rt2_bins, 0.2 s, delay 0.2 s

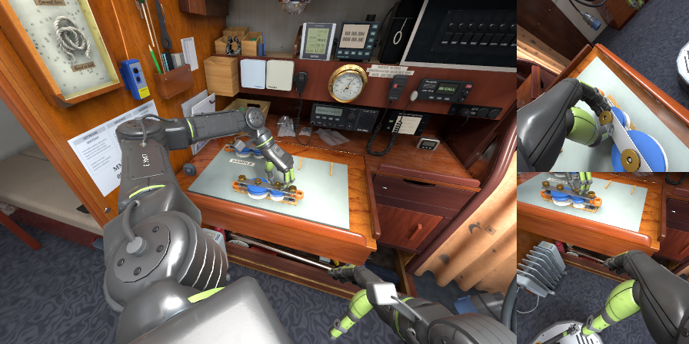R 281 141 64, -42 30 -86, 73 67 -12, 96, tips 15 -12 123, 21 106 124, 4 106 125, -13 107 122, -28 104 102. L 379 485 70, 0 0 -100, -51 86 0, 17, tips 15 -31 124, 24 -63 125, 6 -63 125, -10 -43 56, -22 -42 51. Base. Head 59 38. Camera 64 78 528, 40 67 -62, 86 -51 0

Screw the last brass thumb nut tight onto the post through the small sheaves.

0 128 128 128 128 128 128 0 128 128 128 128 128 128 128 128 128 128 128 128 128 128 128 129 128 128 127 128 66 249 128 130 129 128 128 128 128 128 128 128 128 128 128 128 128 128 128 128 128 128
